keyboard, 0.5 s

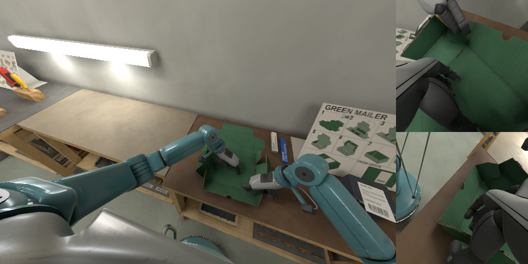R 235 533 172, 22 97 -9, -90 24 35, 30, tips 16 16 107, 16 78 107, 7 44 74. L 136 573 297, 0 100 1, -95 0 30, 67, tips 15 9 122, 15 -103 124, 7 -44 74. Base. Head 19 47. Camera 587, 0 73 68, 100 0 0

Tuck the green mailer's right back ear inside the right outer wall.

R> d11 r70 w28 j1 L> x15 thumb 1 1 1
